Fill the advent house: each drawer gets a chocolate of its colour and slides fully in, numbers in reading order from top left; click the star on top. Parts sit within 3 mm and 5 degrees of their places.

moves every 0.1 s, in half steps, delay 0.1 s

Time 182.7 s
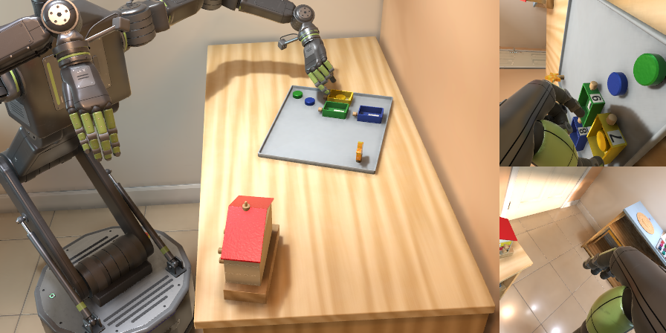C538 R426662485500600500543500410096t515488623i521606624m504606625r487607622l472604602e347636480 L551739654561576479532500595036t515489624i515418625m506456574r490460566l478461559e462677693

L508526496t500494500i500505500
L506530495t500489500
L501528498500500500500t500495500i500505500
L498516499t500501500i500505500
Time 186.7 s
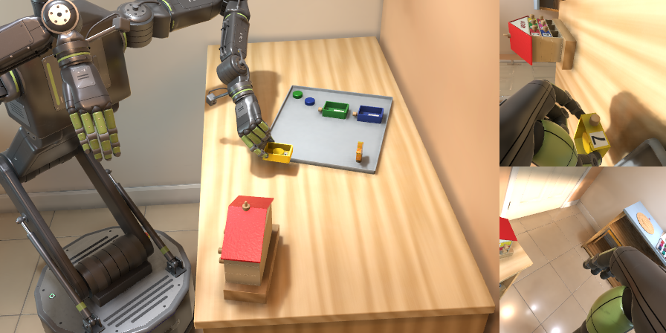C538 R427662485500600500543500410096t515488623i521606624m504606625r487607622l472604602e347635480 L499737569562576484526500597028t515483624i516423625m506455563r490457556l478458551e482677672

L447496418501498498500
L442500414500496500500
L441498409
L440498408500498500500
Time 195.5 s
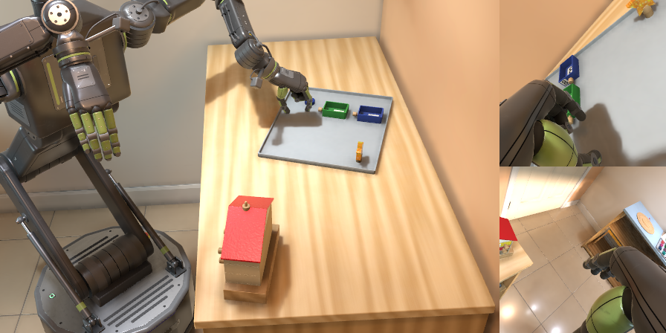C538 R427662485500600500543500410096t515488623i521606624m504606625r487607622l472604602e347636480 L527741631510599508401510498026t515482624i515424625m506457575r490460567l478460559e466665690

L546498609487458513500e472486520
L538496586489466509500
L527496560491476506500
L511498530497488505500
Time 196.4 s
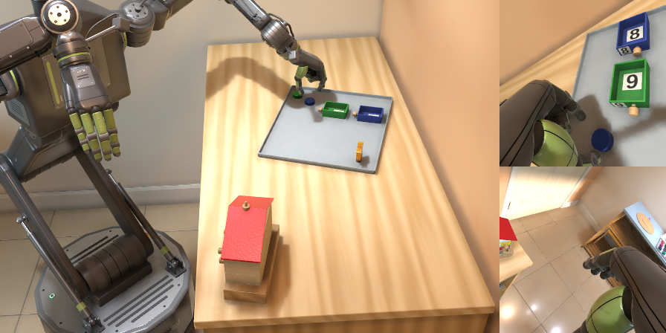C538 R426662485500600500543500410096t515488623i521606624m504606625r487607622l472604602e347635480 L536741651500600500404500471026t515482624i515424625m506457575r490460567l478460559e461663693

L497498498
L498498496
hold
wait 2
L496514495
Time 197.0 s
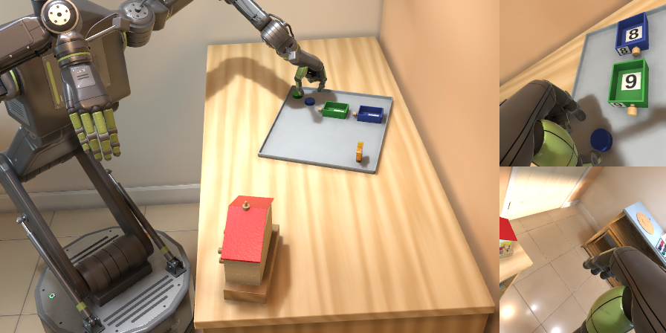C538 R426662485500600500543500410096t515488623i521606624m504606625r487607622l472604602e347635480 L536741650500600500404500471026t515482624i515424625m506457575r490460567l478460559e461663693

L496528492499500497500t500494500i500506500
L496534495t500498500i500502500r500500499
L497528498t500494499i500506499m500500498r500500498
L497516498500500500500t500496500i500505500m500499500r500500499
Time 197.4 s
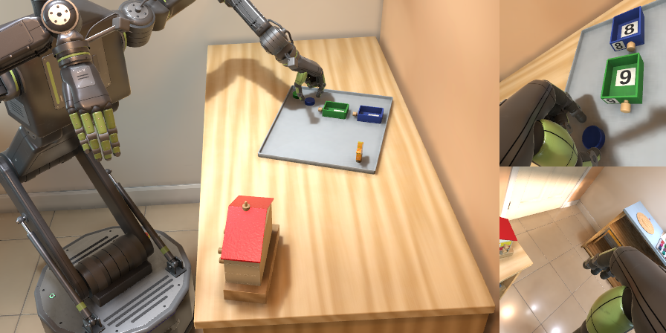C538 R426662485500600500543500410096t515488623i521606624m504606625r487607622l472604602e347635480 L535747649501600500404501471021t515478624i515427625m506457574r490460566l478461559e463664692

Li500504500m500500501
Lt500498501i500503501m500500501r500500501
Lt500497500i500504500
Lt500496500i499500500
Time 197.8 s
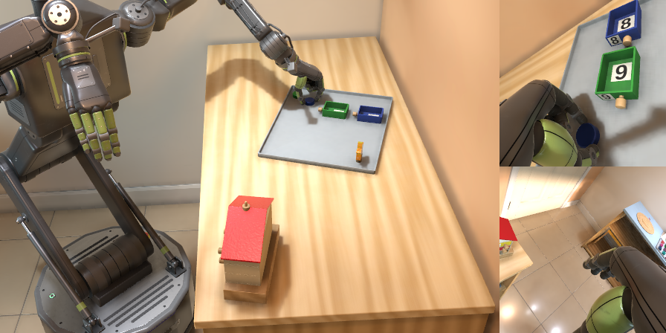C538 R426662485500600500543500410096t515488623i521606624m504606625r487607622l472604602e347635480 L535749649500600500404501471015t515475624i515432626m506457575r490460566l478461559e464664691

Lt500496499i500506498m500500499r500500499
L500494500t500491498i501511497m500500497r500500497l500500498
L500478500t501487496i502515496l501500497
L504458498m500500497r500500497
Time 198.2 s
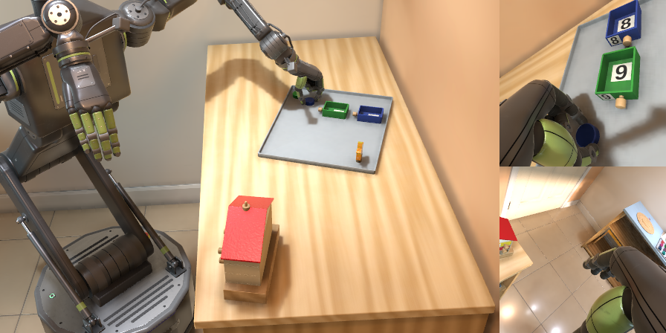C538 R427662485500600500543500410096t515488623i521606624m504606625r487607622l472604602e347635480 L535748649500600500404500471013t515473624i515434625m506456572r490460564l478460558e463664692

L525446485t501486496m500500497r500500497l501499498
L550442469m500500497r500500497l500500498
L575456457m500500497r500500497l500500498
L591472448m500500497r500499497l500500498
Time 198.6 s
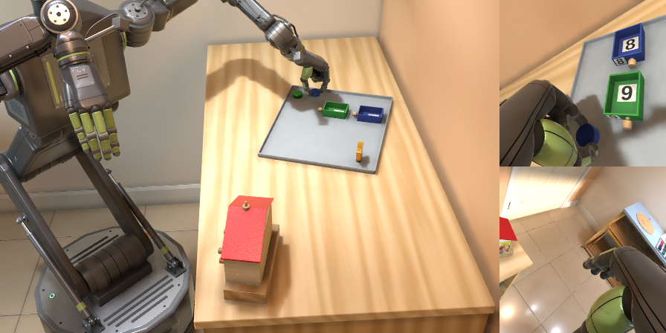C538 R426662485500600500543500410096t515488623i521606624m504606625r487607622l472604602e347635480 L543737645501600500404501471012t515472624i515434625m507456569r490460561l479460555e468667688

L599490444
L599502444500500500500m500500497r500499498l500499498
L591512448
L582518454
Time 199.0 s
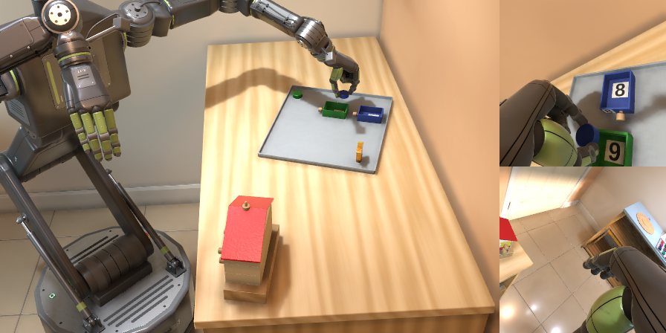C538 R427662485500600500543500410096t515488623i521606624m504606625r487607622l472604602e347635480 L565736633499600500404499471012t515472624i515434625m507456565r490459558l478459552e483677672

L563514465m500499498r500499499l500499499
L540508477
L518502491
L504500498t500487497i502514497r499499499
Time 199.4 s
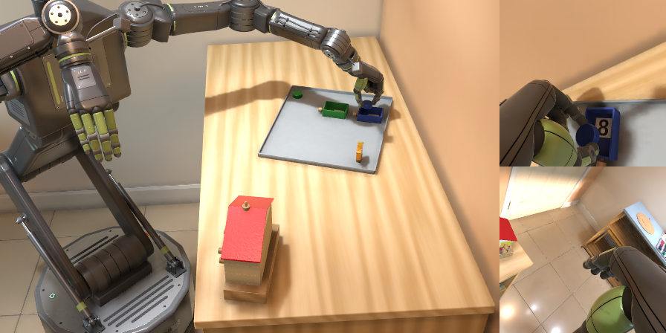C538 R427662484499600500543500410096t515488623i521606624m504606625r487607622l472604602e346635480 L577740626500600500404500471012t515472624i515434625m507455563r490458557l478458551e488682660

hold
hold
L504506498500502500500
L508516498500504500500t501488497i502512496
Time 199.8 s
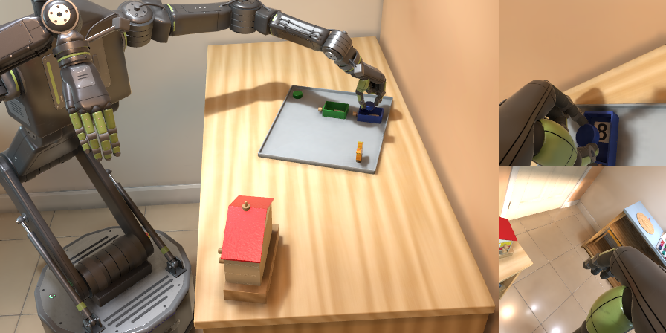C538 R426662485500600500543500410096t515488623i521606624m504606625r487607622l472604602e346635480 L577740626501600500404501471013t515473624i515434626m507455563r489458556l478458551e488683660

L507522497500504500500
L503522499t501489497i502510497
L500520500t501487497i502512497
L498516499498500499500t501490498i502510498
